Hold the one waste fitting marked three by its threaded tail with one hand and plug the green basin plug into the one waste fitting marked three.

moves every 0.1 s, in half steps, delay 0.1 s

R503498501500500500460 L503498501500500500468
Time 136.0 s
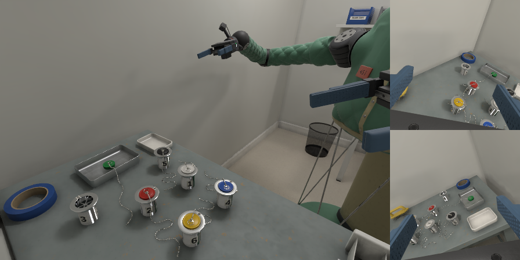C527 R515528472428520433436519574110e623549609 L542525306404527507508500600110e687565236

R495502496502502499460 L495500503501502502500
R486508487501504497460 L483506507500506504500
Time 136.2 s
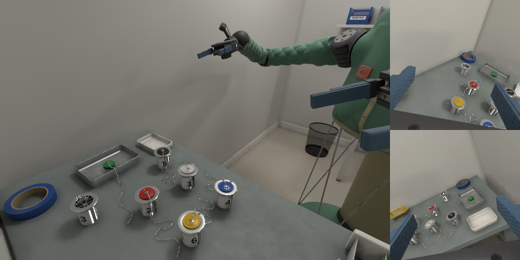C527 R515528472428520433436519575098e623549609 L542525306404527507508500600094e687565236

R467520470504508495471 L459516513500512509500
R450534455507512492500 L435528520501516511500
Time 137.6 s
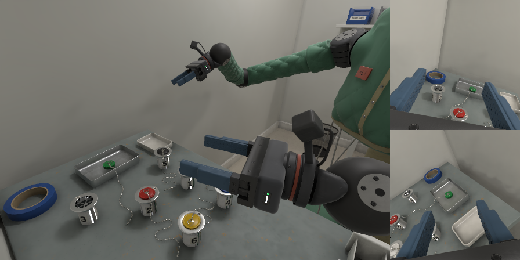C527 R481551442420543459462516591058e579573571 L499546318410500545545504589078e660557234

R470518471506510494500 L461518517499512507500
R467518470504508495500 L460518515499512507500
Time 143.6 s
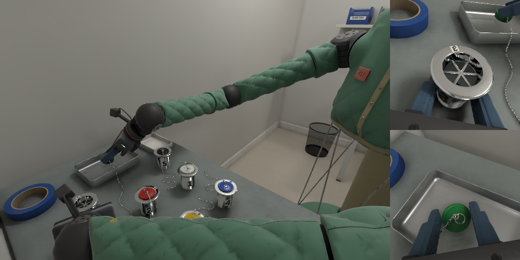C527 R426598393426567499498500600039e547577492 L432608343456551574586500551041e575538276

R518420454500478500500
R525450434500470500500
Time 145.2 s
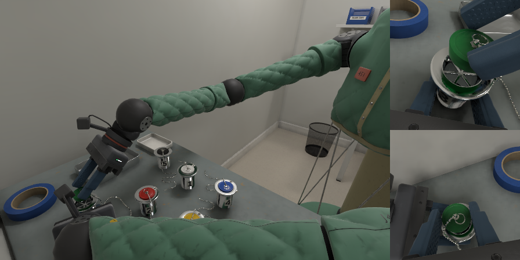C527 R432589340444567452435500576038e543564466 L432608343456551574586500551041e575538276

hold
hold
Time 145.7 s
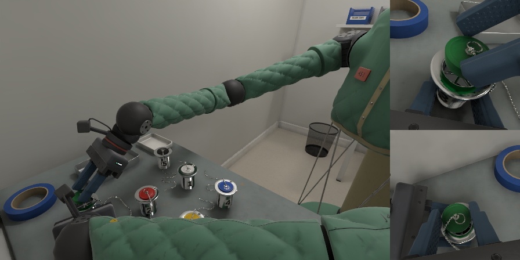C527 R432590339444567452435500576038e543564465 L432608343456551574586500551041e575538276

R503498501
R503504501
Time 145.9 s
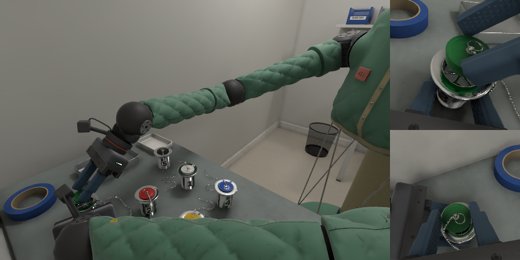C527 R432590340444567452435500576038e543564465 L432608343456551574586500551041e575538276

R504508503
R504510503
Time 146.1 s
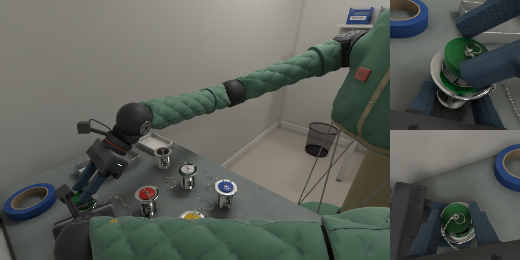C527 R432591339444567452435500576038e543564465 L432608343456551574586500551041e575538276

R502508504
R503508501
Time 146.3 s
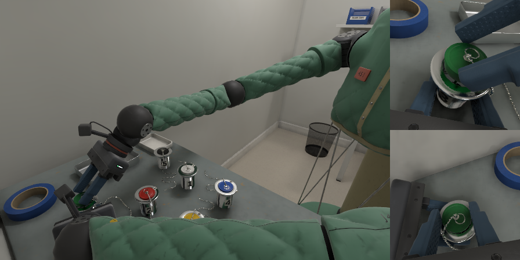C527 R432592340444567452435500576038e543565465 L432608343456551574586500551041e575538276

R504506503500500500510
R504502503500500500507
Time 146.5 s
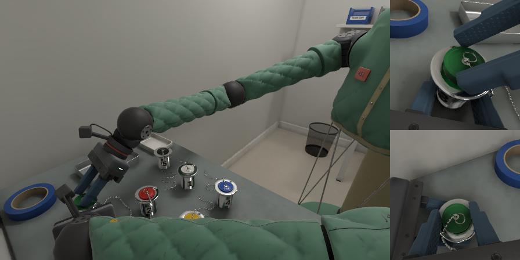C527 R433594339444567452435500576038e544566465 L432608343456551574586500551041e575538276

hold
hold
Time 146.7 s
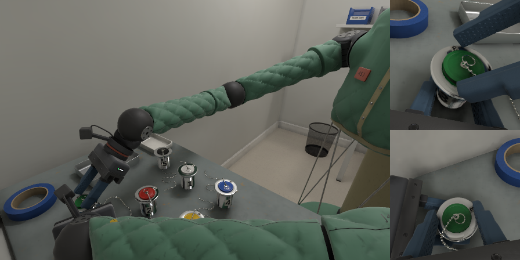C527 R433594340444567452435500576046e544566465 L432608343456551574586500551041e575538276

hold
R503490501
R503484501
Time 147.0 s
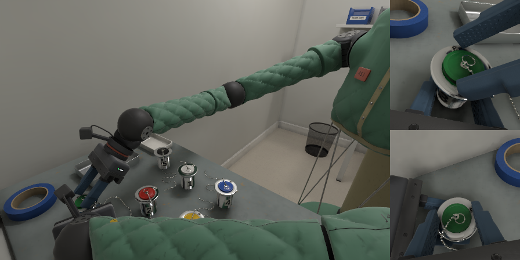C527 R433594340444567452435500576045e544566465 L432608343456551574586500551041e575538276

R503484501
R502492504
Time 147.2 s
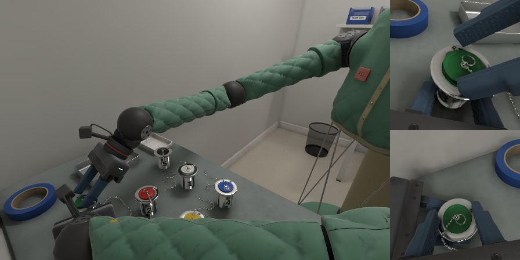C527 R433593339444567452435500576045e544566465 L432608343456551574586500551041e575538276

hold
hold
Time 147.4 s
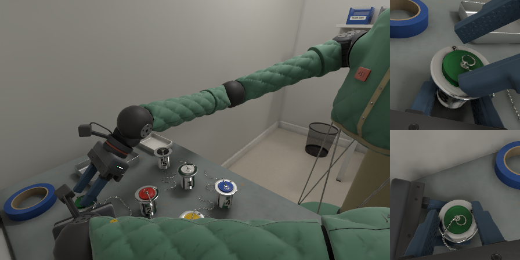C527 R433592339444567452435500576045e543565465 L432608343456551574586500551041e575538276

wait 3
R504496503
hold
hold
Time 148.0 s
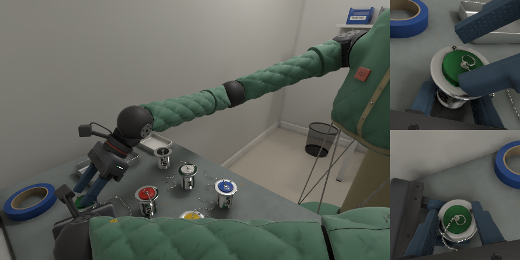C527 R433592340444567452435500576045e543565465 L432608343456551574586500551041e575538276

hold
R504496503498500501483
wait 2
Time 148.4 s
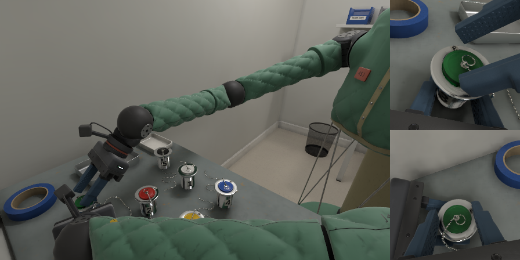C527 R433592340444567451435500576045e544566465 L432608343456551574586500551041e575538276

hold
R501496502
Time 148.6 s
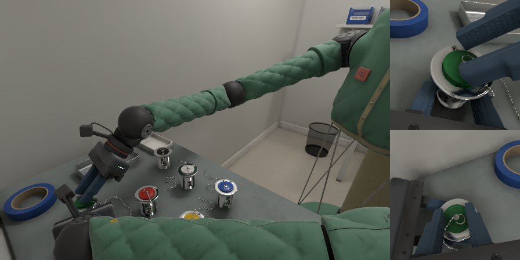C527 R433593340443567451435500576028e544566466 L432608343456551574586500551041e575538276

R501500502
R501506502
R503512501
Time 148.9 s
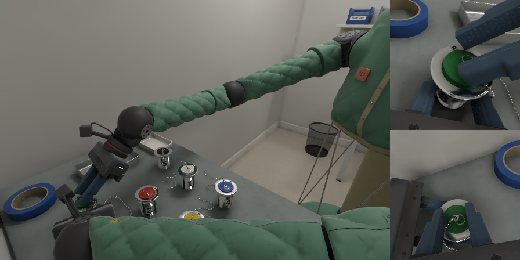C527 R432593340443567451435500576028e544566465 L432608343456551574586500551041e575538276

R504512503
R504516503
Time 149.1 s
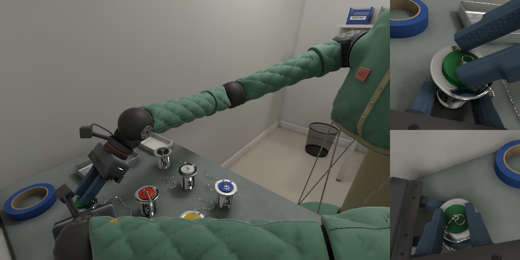C527 R432593340443566451435500576028e544566465 L432608343456551574586500551041e575538276

R501518502
hold
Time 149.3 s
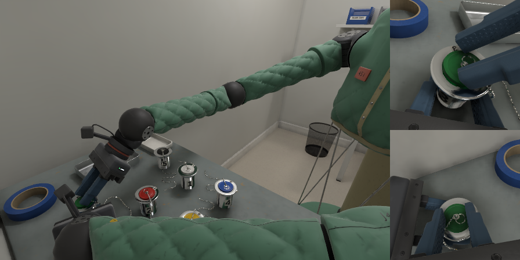C527 R433594340443566451435500576028e544567465 L432608343456551574586500551041e575538276

R499510503
R500500504
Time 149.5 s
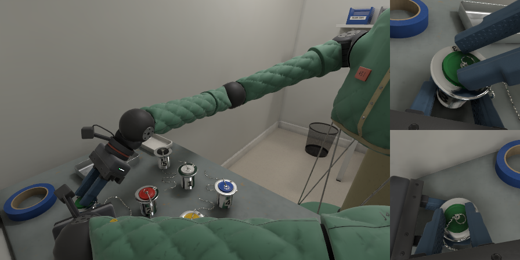C527 R433594340443565451435500576028e544567465 L432608343456551574586500551041e575538276

R500494504
R502490504
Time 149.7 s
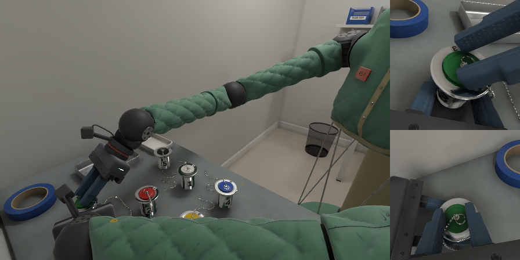C527 R433594340443566451435500576028e544567465 L432608343456551574586500551041e575538276

R503490501502500499517 L502496504498500501500
hold
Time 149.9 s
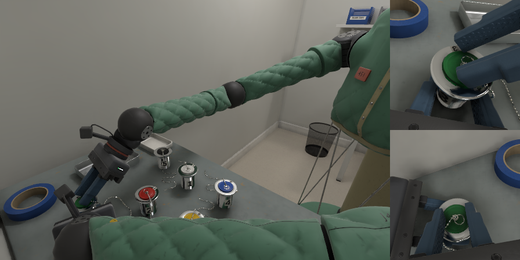C527 R432594340443566451435500576028e544566465 L432608343456551574586500551041e575538276

hold
hold
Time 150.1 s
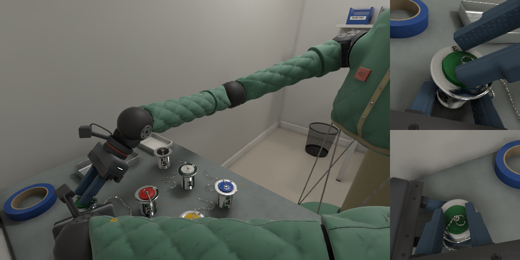C527 R432593339443567452435500576038e544566465 L432608343456552573586500551041e575538276

hold
hold
R504498503 L503496501
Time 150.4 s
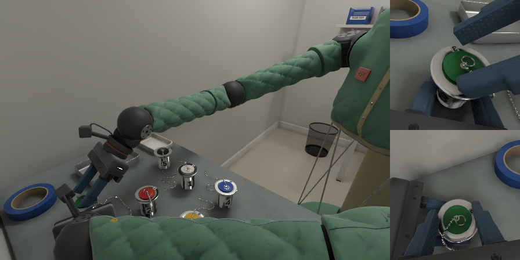C527 R432593340443567452435500576045e544566465 L432608343456552573586500551041e575538276

R504504503
R504506503
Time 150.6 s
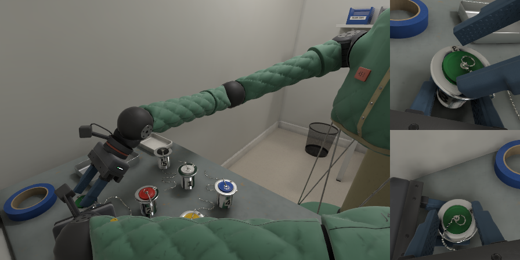C527 R432593340443567452435500576045e544566465 L432608343456552573586500551041e575538276

hold
L501496502
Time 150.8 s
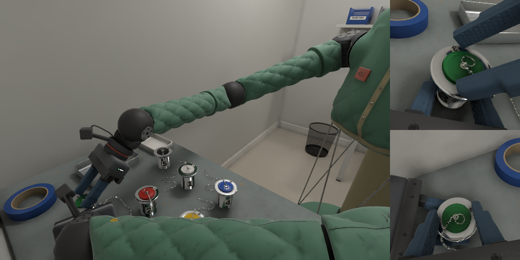C527 R433594340443567452435500576045e544566465 L432608343456551573586500551041e575538276

R501498502500500500492
hold
hold
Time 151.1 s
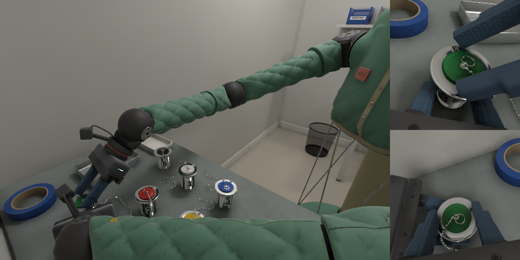C527 R432594340444567452435500576045e544566465 L432608343456551574586500551041e575538276

hold
hold
R504494503
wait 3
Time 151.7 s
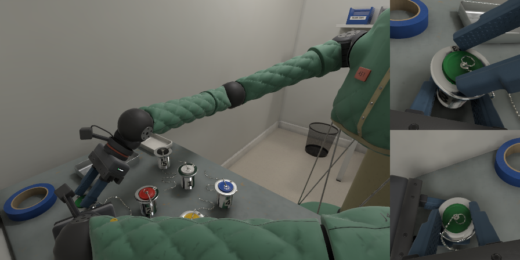C527 R432594340443567452435500576039e544566465 L432608343456552573586500551041e575538276

hold
R504492503
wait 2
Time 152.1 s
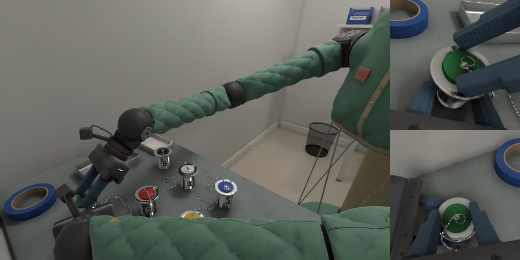C527 R432594340443567452435500576039e544566465 L432608343456552573586500551041e575538276

hold
R502496504500500500512 L504496503500500500537
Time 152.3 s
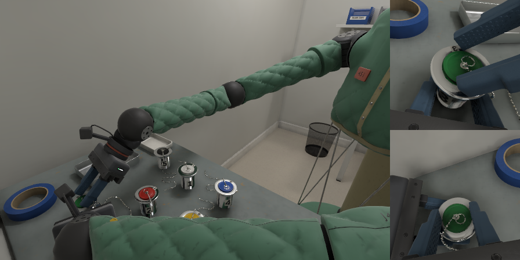C527 R433594340443567452435500576038e544566465 L432608343456552573586500551041e575538276

hold
R503496501
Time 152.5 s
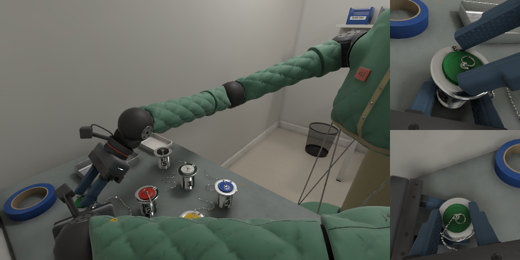C527 R433594340443567452435500576043e544566465 L432608343456552573586500551042e575538276

hold
hold
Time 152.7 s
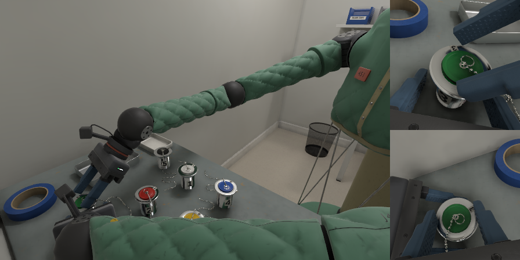C527 R432594340443567452435500576050e544566465 L432608343456552574586500551078e575538276

hold
R504490503 L504492498
R505478504 L509484491
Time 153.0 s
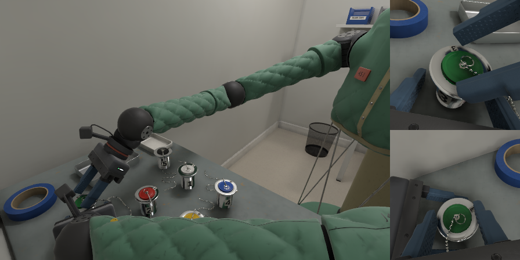C527 R433594340443567452435500576050e544566465 L432608343456552573586500551078e575538276

R510464510 L514474481e495498503
R519450514 L520464471
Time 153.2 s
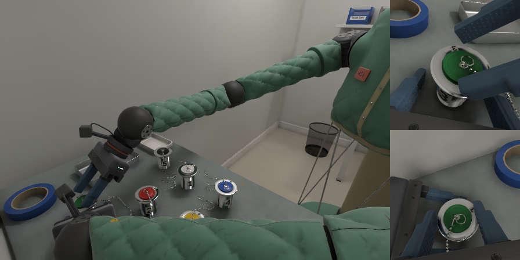C527 R433592340443567452435500576050e543565465 L433607342456552573586500551078e576537275

R531440524e498500517 L523454467
R547434536e498504538 L526452468
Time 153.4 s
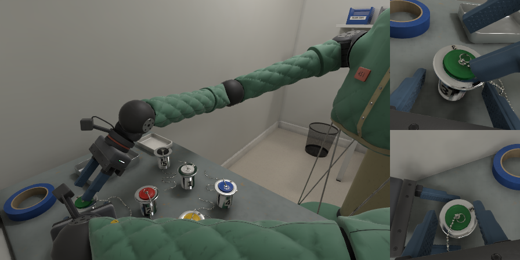C527 R434588341443567452435500576050e543564468 L434604339456551573586500552078e578534272

R554440541 L528444476
R554444543 L530430484
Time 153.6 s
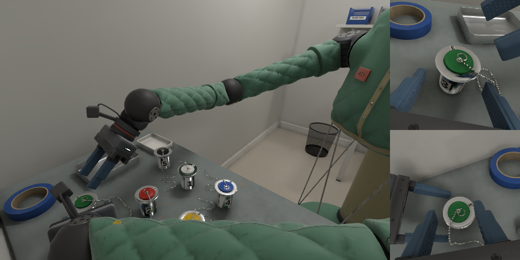C527 R439581344443567452435500576050e542565474 L437599335456552573586500552078e581531269

R544454535 L532424487
R531468524 L530424493
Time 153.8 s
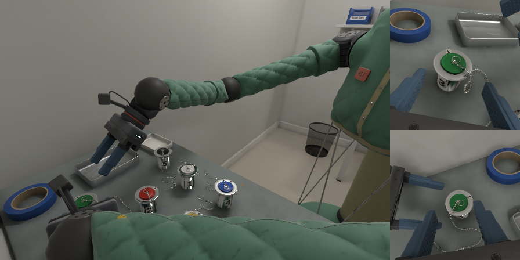C527 R444575349443567452435499576050e542565481 L440593333456552573586500552078e584528265

R518480513 L527434494e509474491
R510492506e500498491 L520456498e500482500
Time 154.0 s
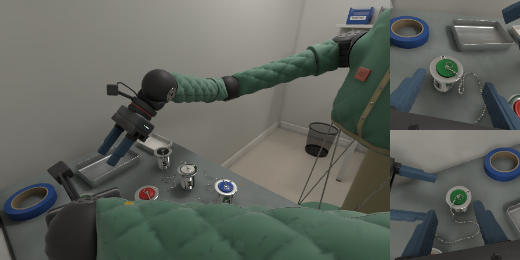C527 R448572351443567452435500576050e542565484 L443585332456551573586500552078e588523262

Re500502488 L512472500
hold
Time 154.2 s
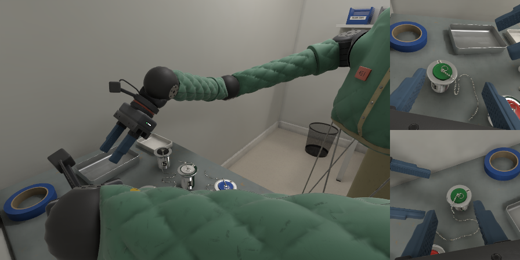C527 R448571352443567452435500576050e542564485 L445580331456552573586500552078e590520260

hold
hold
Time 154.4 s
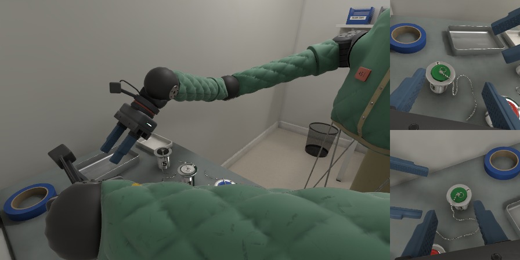C527 R448571352443567452435500576050e542564485 L445579332456552573586500552078e590519260

hold
R502496504
hold
